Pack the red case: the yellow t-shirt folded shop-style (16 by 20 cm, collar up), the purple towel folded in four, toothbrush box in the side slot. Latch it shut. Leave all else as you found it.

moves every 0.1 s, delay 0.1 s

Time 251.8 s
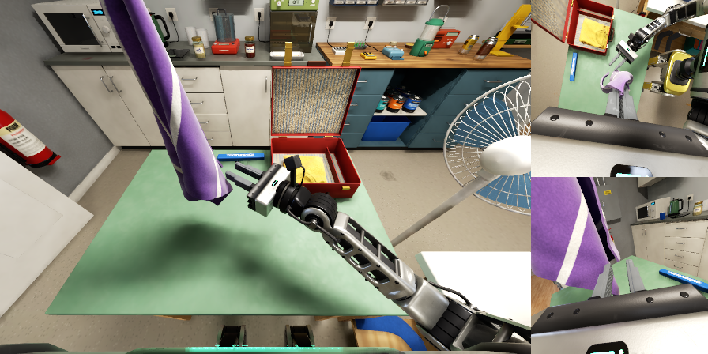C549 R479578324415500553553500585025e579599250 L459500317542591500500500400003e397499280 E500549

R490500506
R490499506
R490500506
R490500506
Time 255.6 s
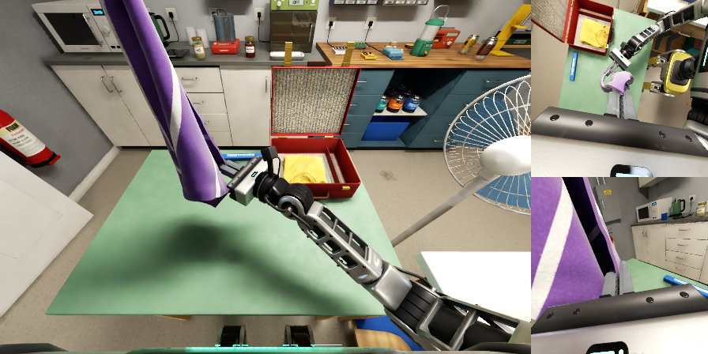C549 R469578330415499553553500585003e568600256 L459500317542591500500500400003e397499280 E500549

hold
hold
hold
hold
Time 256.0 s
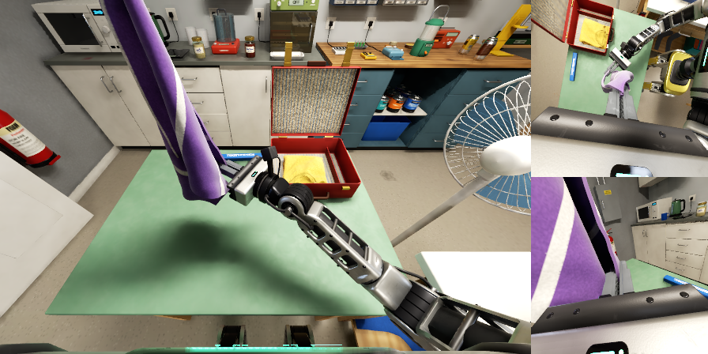C549 R469578330415499553553500585003e568600256 L459500317542591500500500400003e397499280 E500549

hold
hold
hold
hold
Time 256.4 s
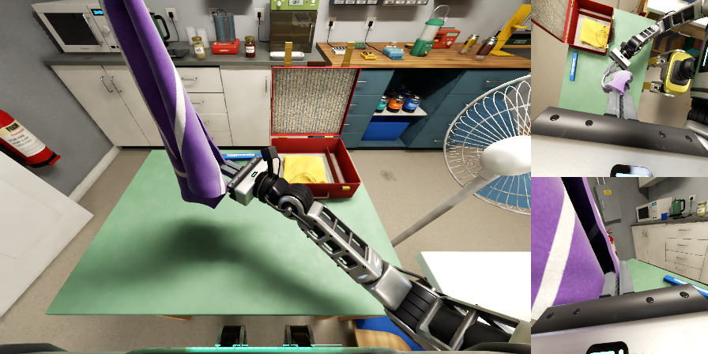C549 R469578330415499553553500585003e568600256 L459500317542591500500500400003e397499280 E500549

hold
hold
hold
hold
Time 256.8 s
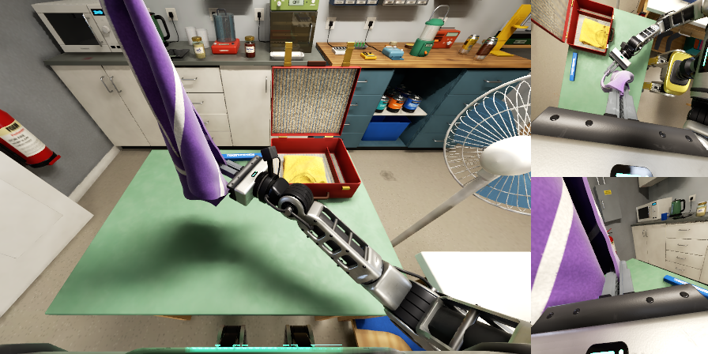C549 R469578330415499553553500585003e568600256 L459500317542591500500500400003e397499280 E500549

hold
hold
hold
hold
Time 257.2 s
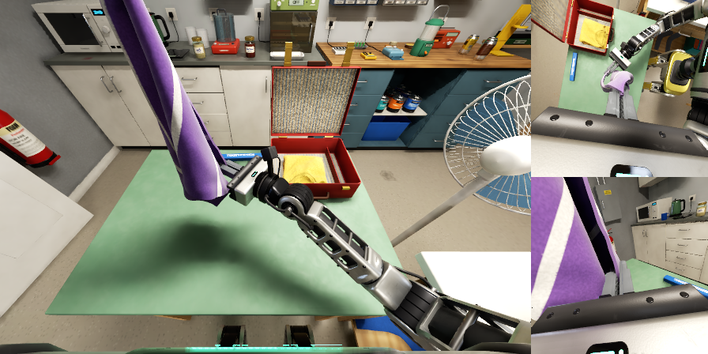C549 R469578330415499553553500585003e568600256 L459500317542591500500500400003e397499280 E500549

hold
hold
hold
hold
